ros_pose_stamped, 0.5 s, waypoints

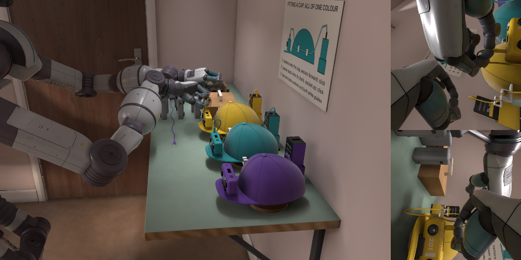R 850 245 133, 79 -37 -49, 52 82 22, 0, tips 23 50 132, 28 65 135, 9 55 78. L 919 353 185, 93 7 -37, -30 73 -62, 0, tips 23 -50 133, 29 -66 135, 9 -55 85. Base. Camera 669 -1065 573, 9 92 -39, 100 -9 0
right_pose: {position: {x: 0.8497, y: 0.2450, z: 0.1331}, orientation: {x: 0.294, y: 0.811, z: -0.047, w: 0.504}}
right_gripper: {position: 0.0000}
right_thumb: {thumb_x: 0.0235, thumb_y: 0.0500, thumb_z: 0.1324}
right_index: {index_x: 0.0279, index_y: 0.0647, index_z: 0.1350}
right_middle: {middle_x: 0.0088, middle_y: 0.0555, middle_z: 0.0785}
left_pose: {position: {x: 0.9185, y: 0.3534, z: 0.1850}, orientation: {x: -0.322, y: 0.762, z: -0.182, w: 0.532}}
left_gripper: {position: 0.0000}
left_thumb: {thumb_x: 0.0232, thumb_y: -0.0498, thumb_z: 0.1326}
left_index: {index_x: 0.0285, index_y: -0.0664, index_z: 0.1349}
left_middle: {middle_x: 0.0089, middle_y: -0.0548, middle_z: 0.0849}
base: {forward: 0.0000, left: 0.0000, turn_left: 0.000}

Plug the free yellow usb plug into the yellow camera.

right_pose: {position: {x: 0.8507, y: 0.2426, z: 0.1217}, orientation: {x: 0.310, y: 0.802, z: -0.059, w: 0.507}}
right_thumb: {thumb_x: 0.0256, thumb_y: 0.0564, thumb_z: 0.1298}
right_index: {index_x: 0.0300, index_y: 0.0571, index_z: 0.1313}
right_middle: {middle_x: 0.0088, middle_y: 0.0555, middle_z: 0.0784}
left_pose: {position: {x: 0.9192, y: 0.3534, z: 0.1842}, orientation: {x: -0.322, y: 0.762, z: -0.182, w: 0.531}}
left_thumb: {thumb_x: 0.0240, thumb_y: -0.0517, thumb_z: 0.1323}
left_index: {index_x: 0.0287, index_y: -0.0647, index_z: 0.1349}
left_middle: {middle_x: 0.0090, middle_y: -0.0551, middle_z: 0.0845}
